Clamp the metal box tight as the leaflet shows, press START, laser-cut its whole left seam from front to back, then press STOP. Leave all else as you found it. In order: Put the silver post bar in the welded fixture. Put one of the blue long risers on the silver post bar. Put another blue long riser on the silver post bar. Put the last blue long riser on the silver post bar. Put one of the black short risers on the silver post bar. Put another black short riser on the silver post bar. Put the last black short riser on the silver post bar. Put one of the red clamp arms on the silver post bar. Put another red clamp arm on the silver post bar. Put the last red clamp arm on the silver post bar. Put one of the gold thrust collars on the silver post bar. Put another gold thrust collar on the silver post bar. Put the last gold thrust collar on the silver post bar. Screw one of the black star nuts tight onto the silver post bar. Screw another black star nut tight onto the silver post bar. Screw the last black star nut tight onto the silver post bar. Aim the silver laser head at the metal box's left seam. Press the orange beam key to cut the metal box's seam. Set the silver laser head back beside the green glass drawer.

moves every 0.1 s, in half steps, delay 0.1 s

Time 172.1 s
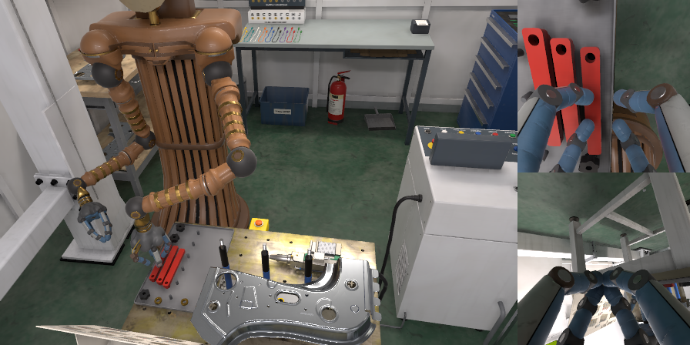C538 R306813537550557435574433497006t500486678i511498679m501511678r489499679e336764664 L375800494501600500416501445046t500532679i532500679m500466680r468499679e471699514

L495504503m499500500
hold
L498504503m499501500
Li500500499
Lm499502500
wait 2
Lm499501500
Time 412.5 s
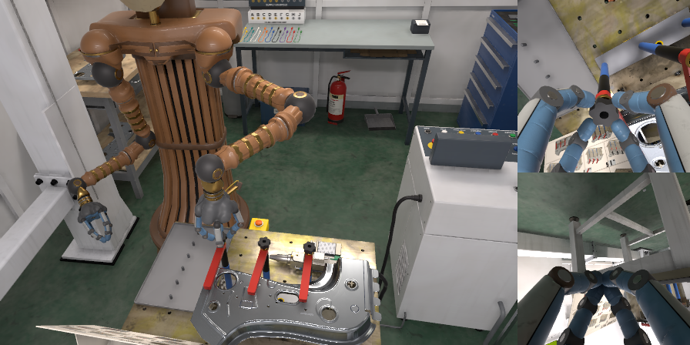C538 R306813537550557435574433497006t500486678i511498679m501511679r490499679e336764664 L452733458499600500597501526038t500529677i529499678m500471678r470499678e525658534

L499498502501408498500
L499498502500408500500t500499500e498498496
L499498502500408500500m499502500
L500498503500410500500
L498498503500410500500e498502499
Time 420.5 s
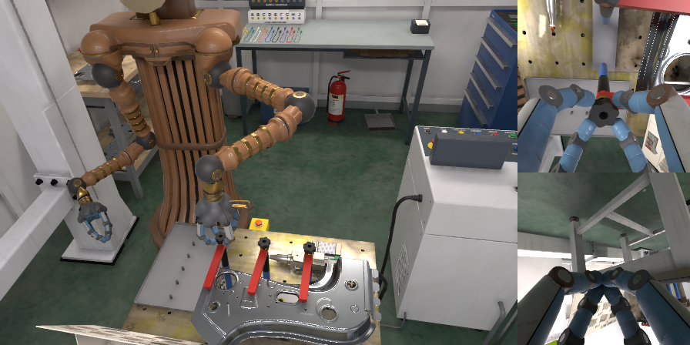C538 R306813537550558435574433497006t500486678i511498679m501511679r490499679e336765664 L452734458500600500571500430039t500530678i530500678m500471678r471499679e525658534

L499498502500408500500r501501499e498502499
L499500502501408498500
L499498502501408498500r502501499e497496495
Re498504499 L498498503500408500500
L499496504500410500500
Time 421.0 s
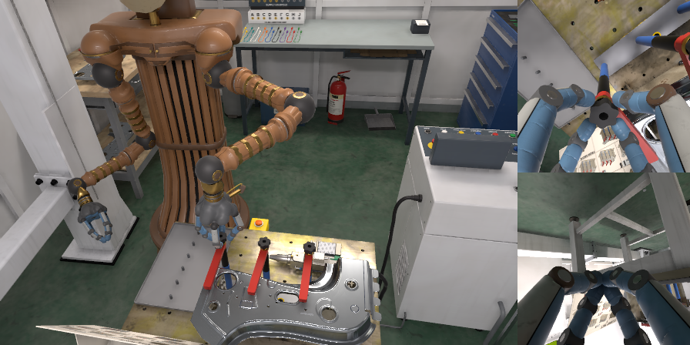C538 R306813537550558435574433497006t500486678i511498679m501511679r490499679e336765664 L452734458500600500599500511040t500530678i530500678m500470678r471500678e524658534

L500496503500410500500
L499500502500408500500e498508499
L499498502500408500500
L498498503500408500500r502501499e498502499
L498498503502408501500
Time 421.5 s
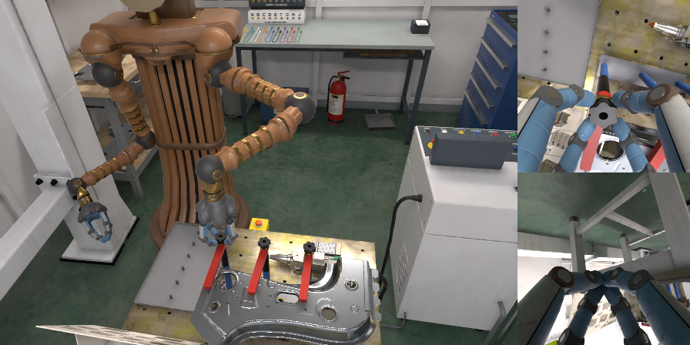C538 R306813537550558435574433497006t500486678i511498679m501511679r490499679e336764664 L452734458500600500555500584040t500530678i530500678m500470678r471500678e525659534

L499496502502410501500e497496495
Re500506497 L498498503501410498500
L498496503501408498500
L498496503500408500500r501500500
L500500503500408500500r502500500
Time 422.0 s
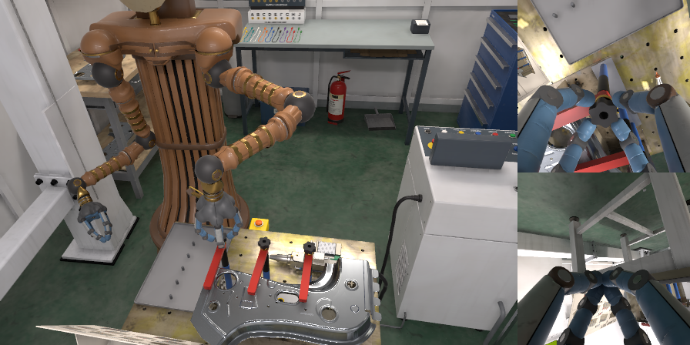C538 R306813537550558435574433497006t500486678i511498679m501511679r490499679e336764664 L452734458500600501470499595040t500530678i530500678m500470678r471500678e524658533

L499498502500408500500e498506499
L499498502500408500500
L498498503500410500500e500500500
L498498503500410500500
L499496502500408500500e498502499
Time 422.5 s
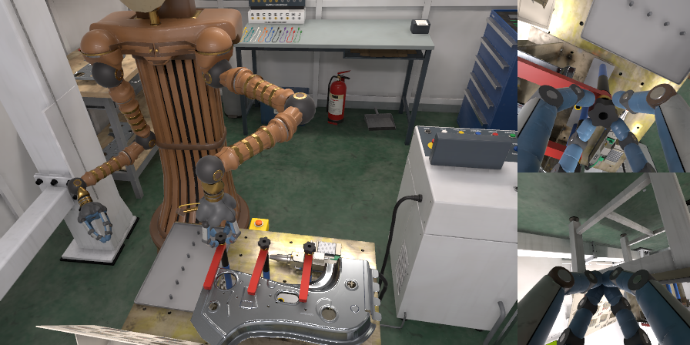C538 R306813537550558435574433497006t500486678i511498679m501511679r490499679e336764664 L452734458499600501407499538040t500530678i530500678m500470678r472499679e525659534

L499498502500408500500i500500499
L499498502501410498500r501501499e498502499
L498498503501422498500
L499498502498436499500e498500499
Rm500496498 L499498502498464499500
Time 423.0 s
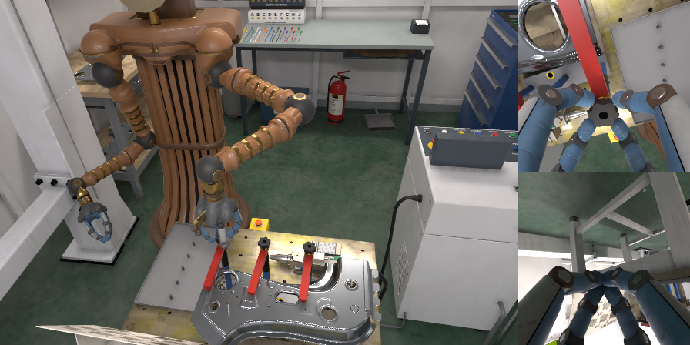C538 R306813537550558435574433497006t500486678i511498679m501511679r490499679e336764664 L452734458499600500408500462040t500530678i530500678m500470678r472500678e525660534

L499496502500488500500
hold
L499498502t500499499
Lt500501501i502500501m500499501r500501500
Lt500497501i498500501m500503501r499501500
Lt500502501
Lm500504500
Li496500501m500501500
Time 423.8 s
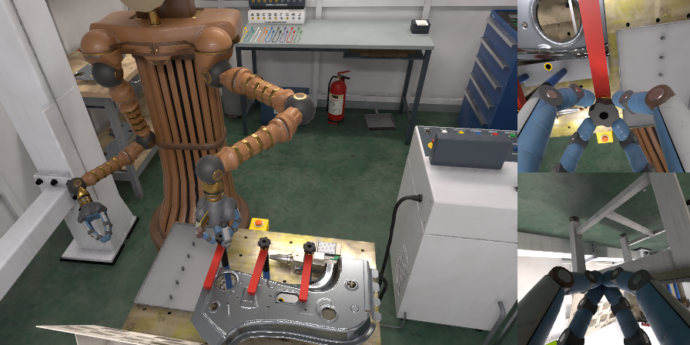C538 R306813537550558435574433497006t500486678i511498679m501511679r490499679e336764664 L453734458499600500410500457040t500531679i529500679m500472679r470500678e525660534

L498498503t500498500i499500500m500502499r501500500
L498498503500502500500t500493497i492500496m500509496r507500497
L498498503500520500500t500489495i486500492m500515492r514500493
L498498503500542500500m500515493r513500494
L498496503500566500500t500492497i489500495m501513494r510499496e498498499
L498496503500584500500t500492497i487500494m501514494r512499495
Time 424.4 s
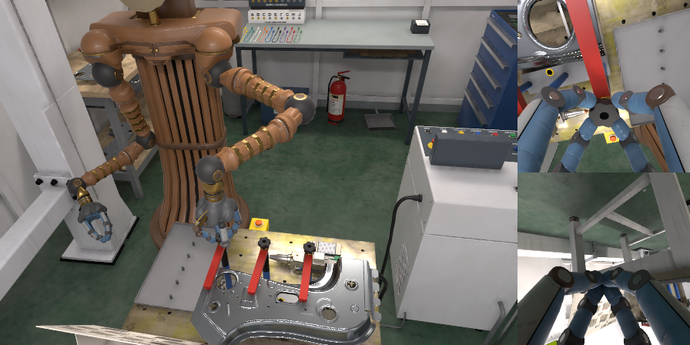C538 R306813537550558435574433497006t500486678i511498679m501511679r490499679e336764664 L453734458499600501402500478035t500528678i527500678m499474678r473501677e525660534

L498496503499590502500t500490496i485500493m501516492r514499494e498498499
Re498506499 L498496503499592502500t500490495i484501492m501517491r515499493
L498498503498594499500e498498499
Re500506497 L498496503498594499500
Rm499496498 L498496503500592500500e498498499
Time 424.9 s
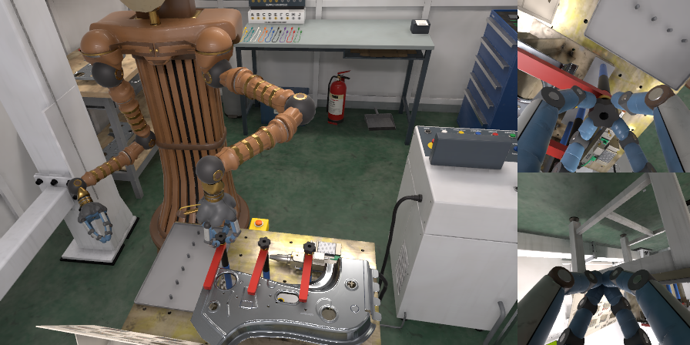C538 R306813537550557435574433497006t500486678i511498679m501511679r490499679e336764664 L452734458500600500421500561035t500528678i527500678m500474678r473500678e525659534

L498496503500592500500e498498499
Re498504499 L498496503500594500500
L499496504500594500500e498500499
Re498506499 L499496504500592500500
L498496503500592500500e498498499
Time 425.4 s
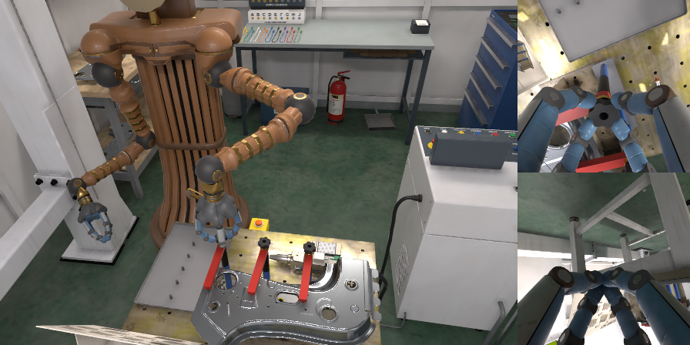C538 R306813537550557435574433497006t500486678i511498679m501511679r490499679e336764664 L452734458500600500498500600035t500528678i527500678m500473678r473500678e525659534

L498496503500592500500
L498496503500592500500m502518491e498498499
L499496504500594500500e500496500
L499496504500594500500
L500496503500592500500e498500499
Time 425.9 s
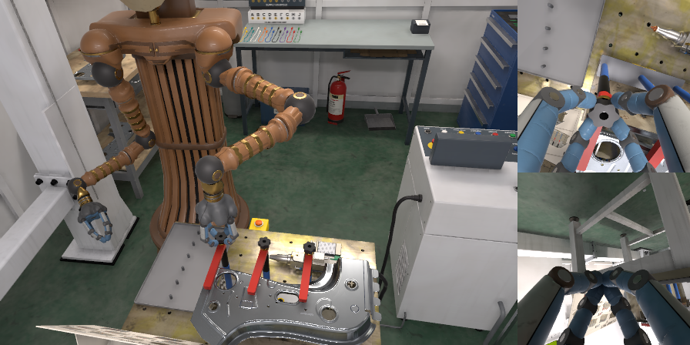C538 R306813537550558435574433497006t500486678i511498679m501511679r490499679e336764664 L452734458500600500577500564034t500527678i527500678m499473678r473500678e525659534

L500496503500592500500r515498493
L500496503500592500500e498494496
L500496503500592500500
L500496503500594500500e497500498
L500496503500594500500
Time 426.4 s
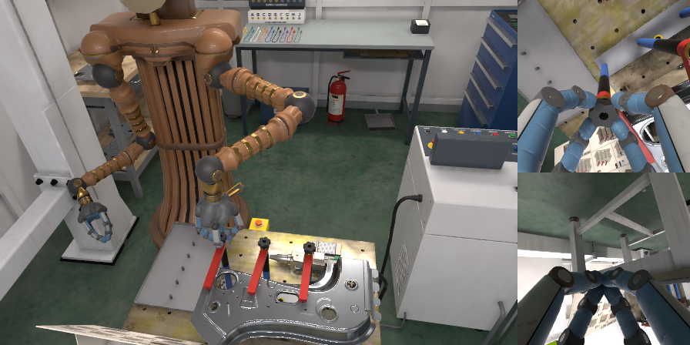C538 R306813537549558435574433497006t500486678i511498679m501511679r490499679e336765664 L452734458499600500598501481034t500528678i527500678m500474678r473500678e524658534

L500496503500592500500e498500499
L500496503500592500500
L499496502498592499500e498500499
L499496502497592500500e500498500
L500496503500592500500
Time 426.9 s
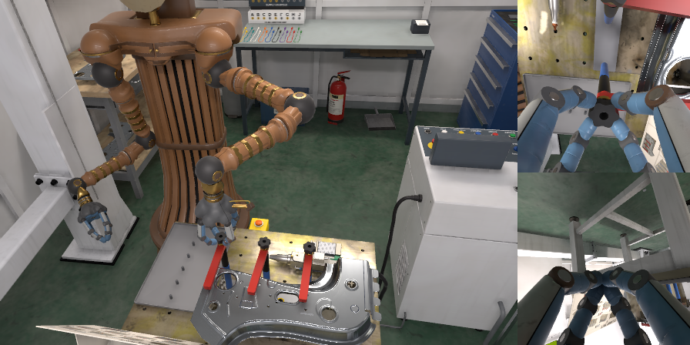C538 R306813537550557435574433497006t500486678i511498679m501511679r490499679e336764664 L452734458500600500547500411035t500528678i527500678m500474678r473500678e525658534

L500496503500594500500e498500499
L499496502500594500500
L499496502500592500500e498498499
L499496502500580500500
L499496502498564499500
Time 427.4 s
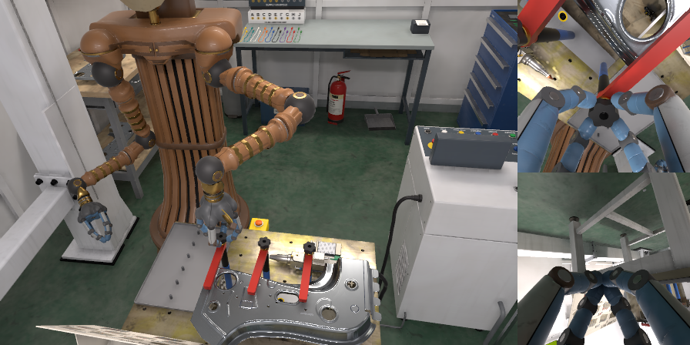C538 R306813537550557435574433497006t500486678i511498679m501511679r490499679e336764664 L452734458499600501461501408035t500528678i527500678m500474678r473500678e524658533

L499496502497540500500i485501493m502518491e500500500
hold
L499496502500502500500t500492496i487501494m502516492r513499493
Lt500494497i490501495m502513494r510498495
Li491501496m502512495r509499496
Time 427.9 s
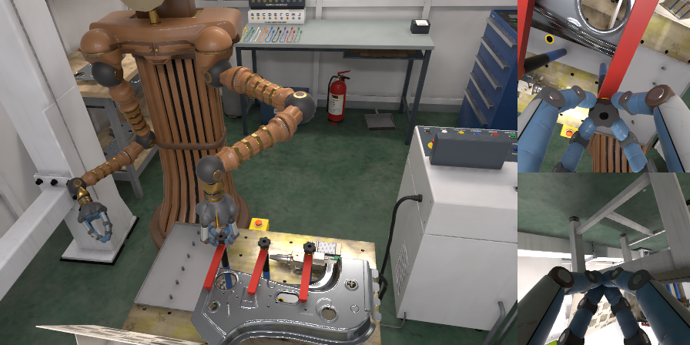C538 R306813537550558435574433497006t500486678i511498679m501511679r490499679e336763664 L452734458499600500440500420035t500528678i527500678m500474678r473500677e525658534

Lt500497499i495500498m501506498r505499498
Lt500499500i499500500m500501500r501500500
Lt500501500i501500500m500499500r499500500
Lt500502500i501500500m500499500r499500500
L499498502500484500500i501500499m500499499r499500499
Re500502497 L499498502500458500500e497498498
L498498503500434500500t500500499
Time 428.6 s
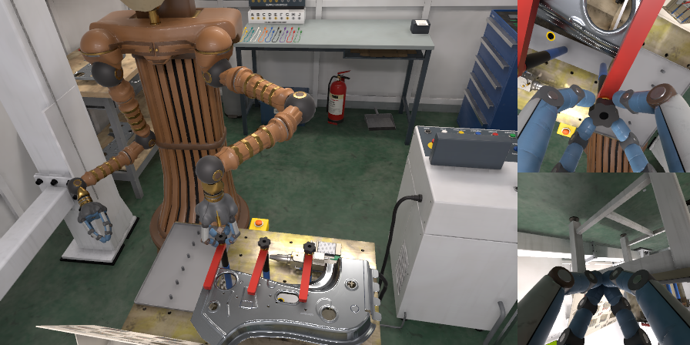C538 R306813537550558435574433497006t500486678i511498679m501511679r490499679e336764664 L452734458499600500453500412040t500530678i530500678m500471679r470499678e525658534

L498498503500418500500e498498496
L499498502500410500500t500499500
L499496502501408498500i501500500m500499500
L498496503501408498500m500499500e497502498
L498500503500408500500
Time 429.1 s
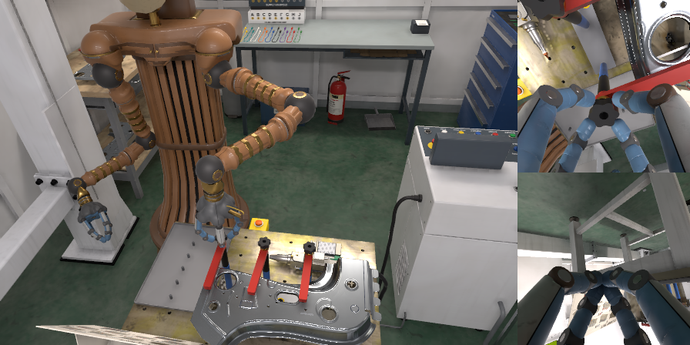C538 R306813537549558435574433497006t500486678i511498679m501511679r490499679e336765664 L452734458500600500535500406040t500530678i530500678m500470678r470500677e524658534

L499500502500408500500t500501500i501500501m500498500r499500501e500498500
L500498503500408500500
L499496502501408498500t500501500m500499500
L498498503501408498500t500501500r499500500e497504498
L499498502500408500500i501500500e498494496
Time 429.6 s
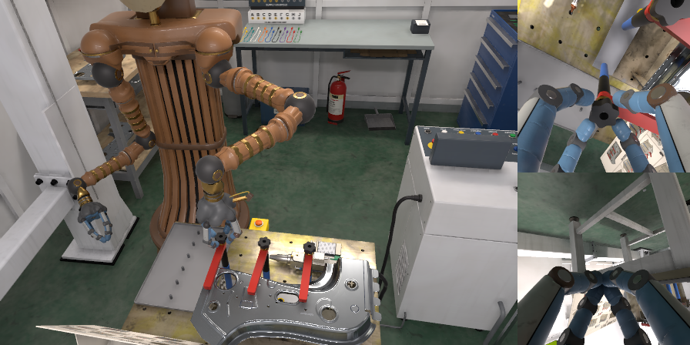C538 R306813537550558435574433497006t500486678i511498679m501511679r490499679e336764664 L452734458500600500595500468043t500531678i531500679m500469678r469500678e524659534

L499498502500408500500t500501501m500499501
Rm500496498 L499498502500408500500r499500501
L498496503500408500500e498500499
L498498503500408500500
L499498502500410500500e497504498
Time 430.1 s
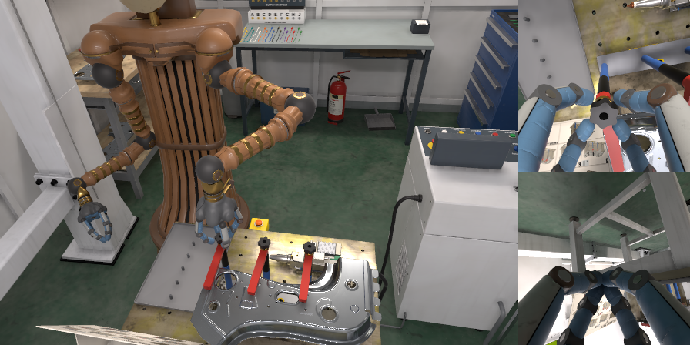C538 R306813537550557435574433497006t500486678i511498679m501511679r490499679e336764664 L452734458500600500585500553045t500532679i532500679m500467679r468500679e525658534

Re500494497 L499500502502410501500e497502498
L499498502500408500500
L498498503501408498500e498504499
L498496503500408500500
L499496502500408500500e500502500
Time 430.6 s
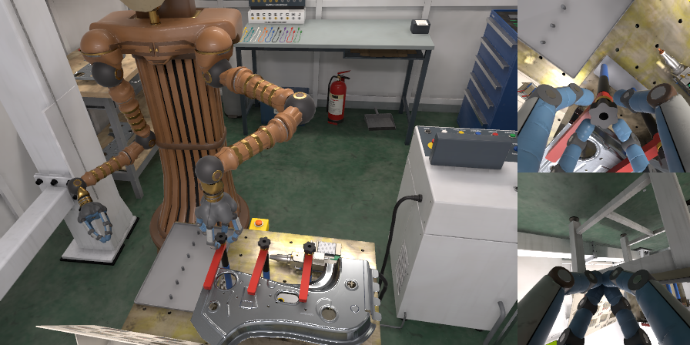C538 R306813537550558435574433497006t500486678i511498679m501511679r490499679e336764664 L452734458500600500513500599045t500532679i532500679m500467679r468500679e525659534

L500498503500408500500
L499498502500408500500e498502499
L499498502500408500500
L499498502500416500500e498500499
L498498503500430500500
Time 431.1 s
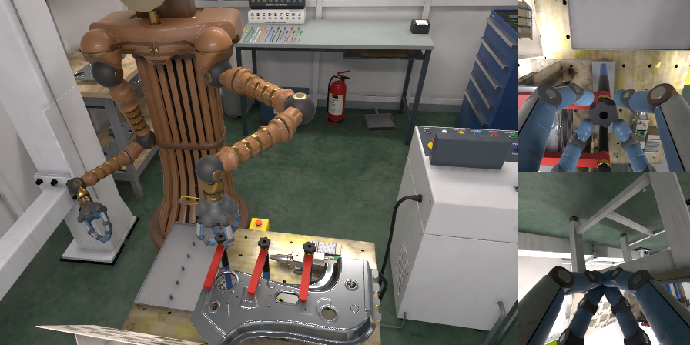C538 R306813537550558435574433497006t500486678i511498679m501511679r490499679e336764664 L452734458500600500433500574045t500532679i532500679m500467679r468500679e525659534

L498498503500454500500
L498498503500482500500
hold
L499498502500500500500
hold
Rm499496498 Lt500494500i495500500m500506500r506500500
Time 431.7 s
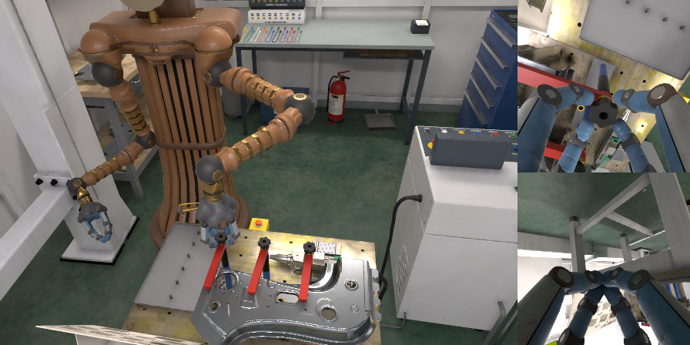C538 R306813537550558435574433497006t500486678i511498679m501511679r490499679e336764664 L452734458500600500419499558045t500532679i532500679m500467679r468500679e524660534

hold
Lt500494500i495500500m500506500r506500500
Lt500500499i494500499m500502499r501500499
Lt500494497i493500497m500509496r508500496
Lt500485492i481500490m500521489r520500489
Lt500482491i478500487m500525487r524500487
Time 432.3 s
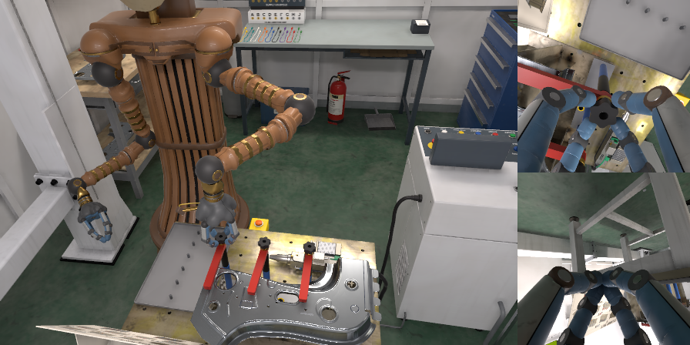C538 R306813537550558435574433497006t500486678i511498679m501511679r490499679e336764664 L452734458500600500419499558036t500528679i528500679m500472679r472500679e524660534

hold
L499496502500514500500m500523488r523501488e498496499
Re498506499 L499496502500536500500t500484492i479500489
L499496502500560500500e500498500
L499496504500580500500t500483491i478501488m501524487r524499487
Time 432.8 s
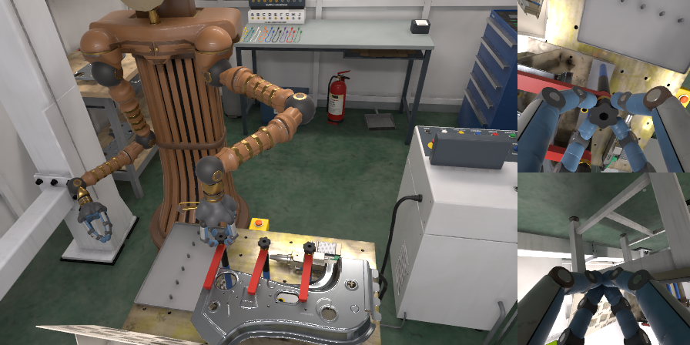C538 R306813537550558435574433497006t500486678i511498679m501511679r490499679e336764664 L452734458499600501431499573034t500527679i527500678m499473679r473500678e524660534

L500496503500590500500t500480489i473501485m501529483r529499484e500494500
L499496502499594502500t500478488i470501483m501532481r531500482
L499496502497594500500i470501482r531500482e500498500
L499496502498594499500
L499496502500594500500e497500498
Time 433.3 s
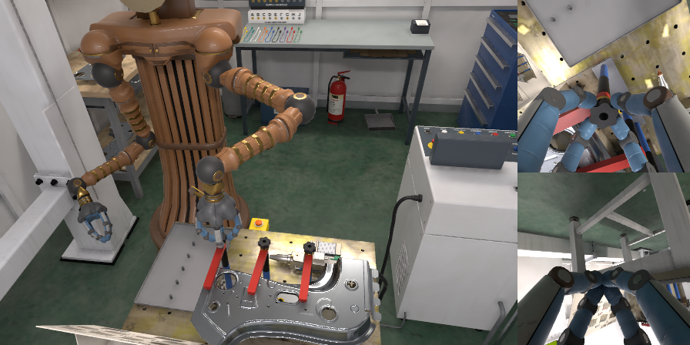C538 R306813537550558435574433497006t500486678i511498679m501511679r490499679e336764664 L452734458499600500512500599033t500526678i527500678m500473679r474500678e525659534

Re498502496 L499496502500592500500
L498496503500592500500e498498499
L498494503500594500500
L499496502500594500500e500494500
L498496503499586502500
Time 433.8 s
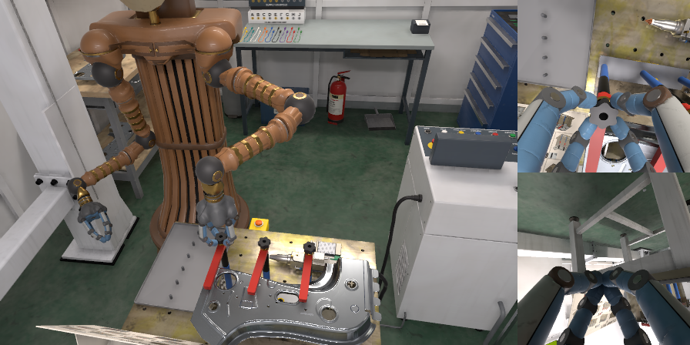C538 R306813537550558435574433497006t500486678i511498679m501511679r490499679e336764664 L452735458500600501585500553033t500526678i527500678m500473679r474500678e524659533

L498496503499570502500
L499496502500558500500e498500499
L498496503498554499500
L498496503500550500500
L499496502500546500500e498500499
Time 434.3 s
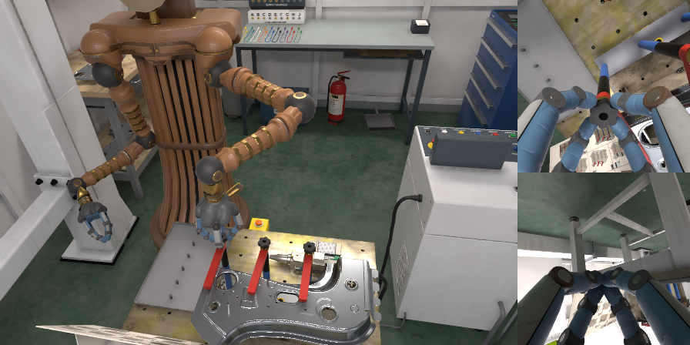C538 R306813537550558435574433497006t500486678i511498679m501511679r490499679e336764664 L452735458500600500600500493033t500526678i526500678m500473679r473500678e524659534

L499496502500542500500
L498496503500538500500
L498494503500526500500
hold
L498496503500502500500
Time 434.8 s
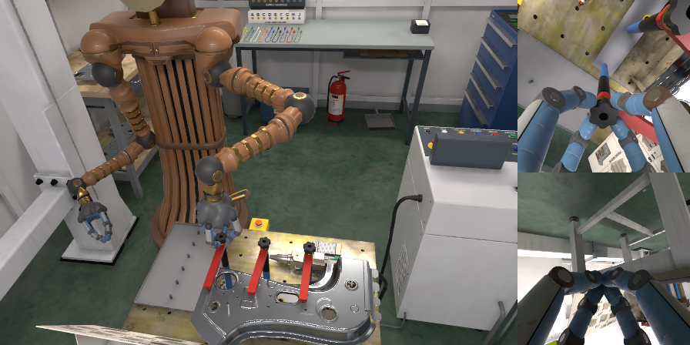C538 R306813537550558435574433497006t500486678i511498679m501511679r490499679e336764664 L452735458500600500592500461033t500526678i526500678m500473679r474500678e524659533

hold
Li471502482r531499482
L499496502500510500500
L499494502500532500500e500496500
L498494503500548500500
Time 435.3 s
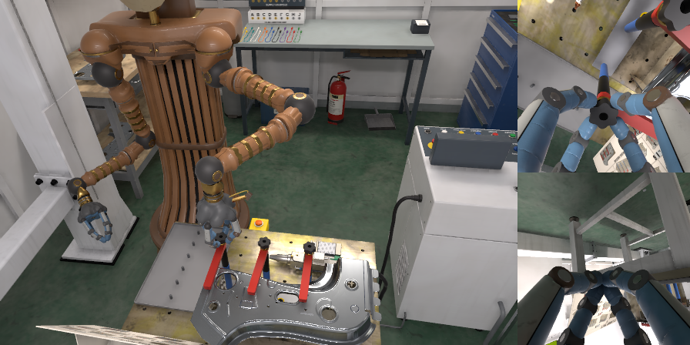C538 R306813537550558435574433497006t500486678i511498679m501511679r490499679e336764664 L452735458500600500587500451033t500526678i527500678m500473679r474500678e524659533

L498496503500554500500e500494500
L498496503500554500500
L498494503500550500500
L499494502500538500500
L500494503500520500500
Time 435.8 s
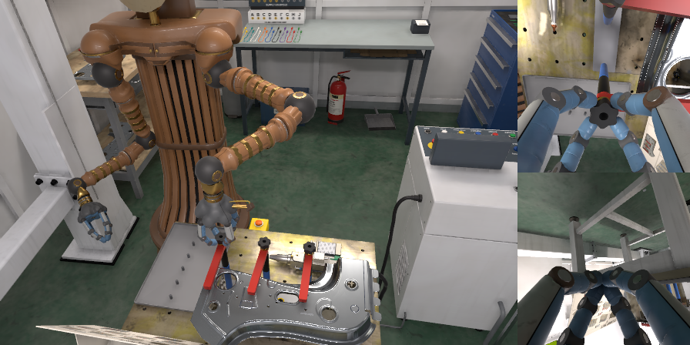C538 R306813537550558435574433497006t500486678i511498679m501511679r490499679e336764664 L452735458500600500556500417033t500526678i527500678m500473679r474500678e524658533

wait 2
L498494503
hold
L498494503500508500500
L498494503500528500500
Rm500496498 L498494503500546500500e498498499
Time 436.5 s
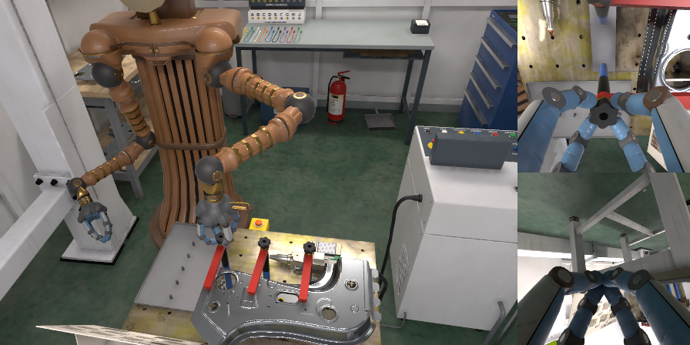C538 R306813537550558435574433497006t500486678i511498679m501511679r490499679e336764664 L452735458500600500549500413033t500526679i526500678m500473679r474500678e525659534

L499494502500554500500
L500494503500556500500e498494496
L499494504500552500500
L498494503500540500500
L499494502500520500500
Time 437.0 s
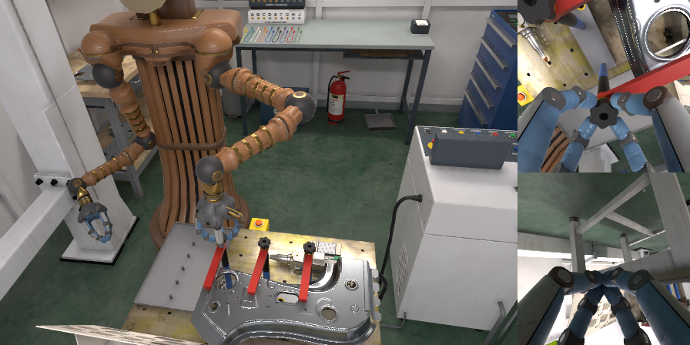C538 R306813537549558435574433497006t500486678i511498679m501511679r490499679e336765664 L452735458500600500502500400033t500526679i526500678m500473679r474500678e525658534

hold
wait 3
L499492504
hold
hold
L499492504500522500500
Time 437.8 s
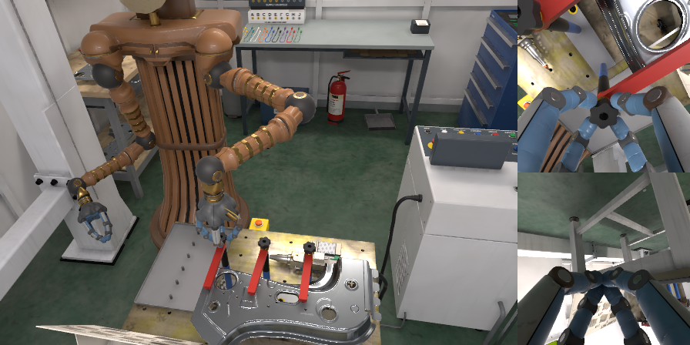C538 R306813537550558435574433497006t500486678i511498679m501511679r490499679e336765664 L452735458500600500497500400033t500526679i526500678m500473679r473500678e525658534

L498492503500546500500e497496498
L499492502500554500500e497492495
L499492502500556500500e495498496
L499492504500554500500e498502499
Rm499496498 L499492504500546500500e498494496
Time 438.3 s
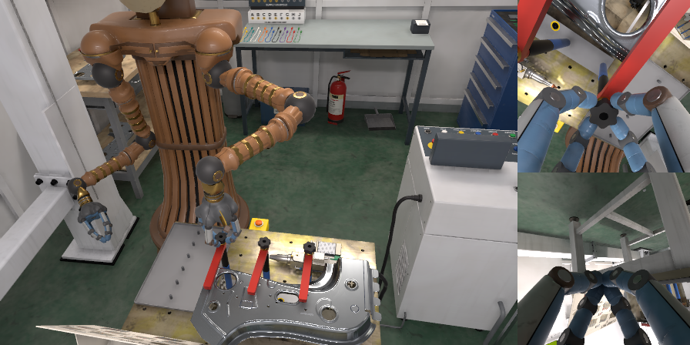C538 R306813537550558435574433497006t500486678i511498679m501511679r490499679e336764664 L452735458499600500451500413033t500526679i526500678m500474679r473500679e525658534

L499492504500526500500e495494496
Le497498495
hold
hold
Lt500482491i476502487m501526486r525499487
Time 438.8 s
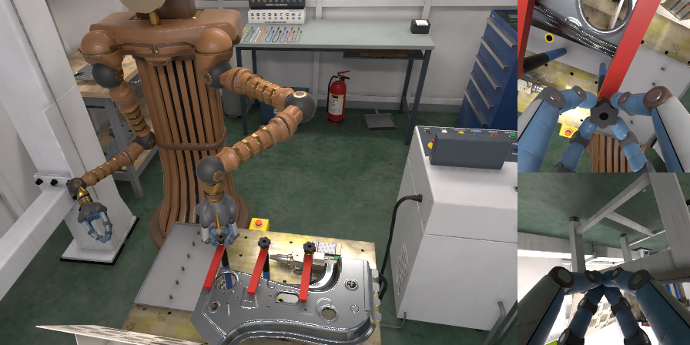C538 R306813537550558435574433497006t500486678i511498679m501511679r490499679e336765664 L452735458499600500441500419033t500526679i526500678m500474679r473500679e525658534

L499492502500502500500t500493497i490501496m500510496r510500496
Lt500501500i501500500m500499500r499500500
L498492503498496499500t500501500i501500500
L498494503500474497500t500501499i502500499m500499499r499500499
L499496502501450498500t500502499i502500499m500498499r499500499
L499498502500428500500t500503499i503500499m500497499r497500499
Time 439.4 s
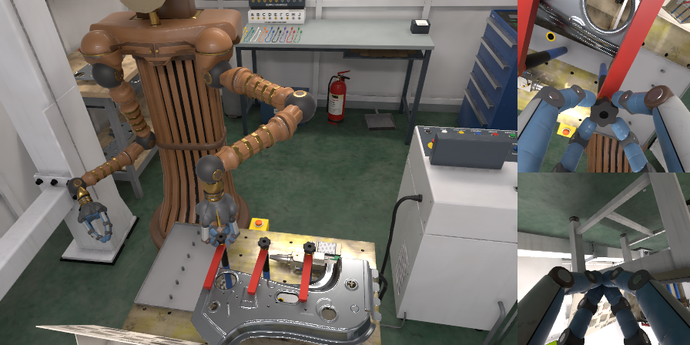C538 R306813537550557435574433497006t500486678i511498679m501511679r490499679e336765664 L452734458500600500452500412039t500529679i529501679m500471679r471500679e524658534

L500498503500412500500e500500500
L499498504500408500500i501500500m500498500
L498498503500408500500e498502499
L499498502500408500500i500500501
L499496502501408498500r500500501e497496495
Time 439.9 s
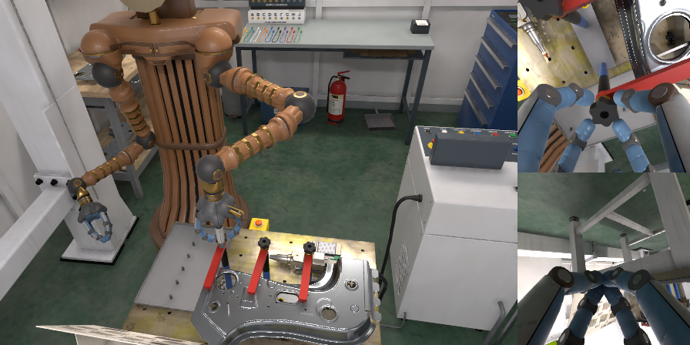C538 R306813537550557435574433497006t500486678i511498679m501511679r490499679e336764664 L452734459499600500533500406044t500532678i531501678m500468678r468500678e525658534

L499498502501406498500
L499496502500406500500i500499500e497498498
L498498503500408500500
L498500503500420500500
L499500502500436500500i501500500e497500495
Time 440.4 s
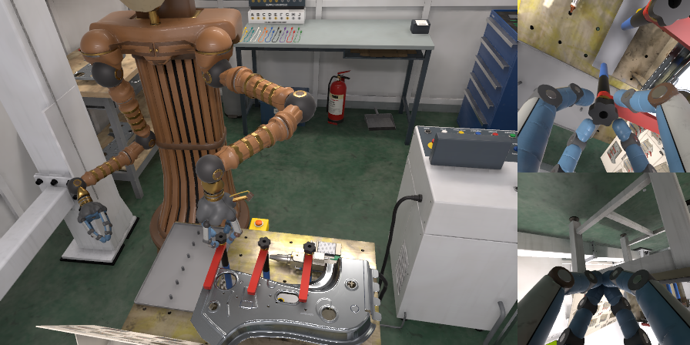C538 R306813537550557435574433497006t500486678i511498679m501511679r490499679e336764664 L452734459500600500594500466044t500532678i532500679m500468679r468500679e525659534

L499496502500462500500
L499496502500486500500
hold
hold
L498498503
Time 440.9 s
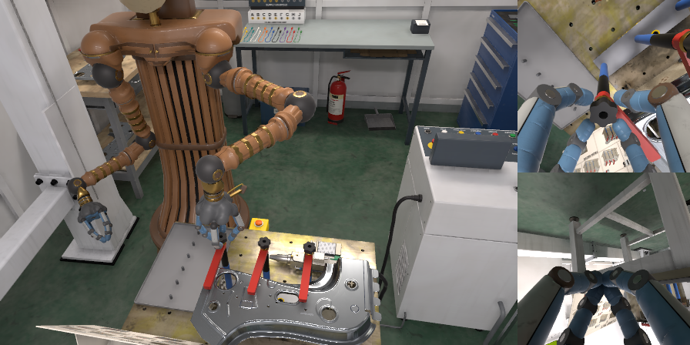C538 R306813537550558435574433497006t500486678i511498679m501511679r490499679e336765664 L453734458499600500599501489044t500532678i532500679m500468679r468500679e525658534

hold
hold
L498500503
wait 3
Lt500497500i496500500m500503500r505500499
Lt500496500i495500500m500504500r506500499
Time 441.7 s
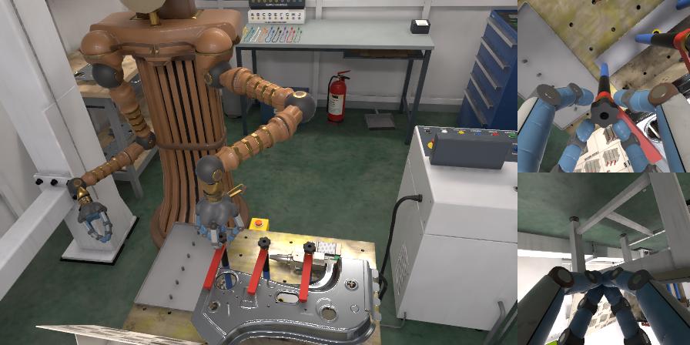C538 R306813537550558435574433497006t500486678i511498679m501511679r490499679e336765664 L452734459499600500599501489044t500532678i532500679m500468679r469500679e525658534

Lm500504500r506500500
Lt500496500i495500500m500505500r499500500
Lt500501500i495500500m500505500r499500500
Lt500497499i494500498m500505498r507500497
Lt500490495i486500492m500514492r519500491
L499500502500502500500t500484492i479500488m500521488r526500487
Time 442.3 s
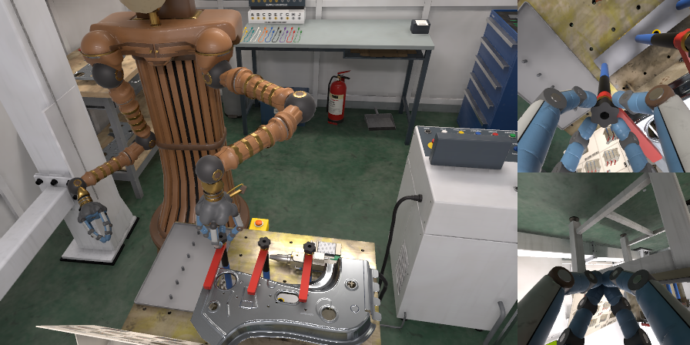C538 R306813537550558435574433497006t500486678i511498679m501511679r490499679e336765664 L452734459499600500599501489036t500528678i527500679m500473679r472500679e525658534

L499498502500512500500
L499496502500524500500i479500489
L498496503500536500500r523500488
L498496503500546500500
L499496502500550500500t500485492i478501487m500522488r525500487e498494499
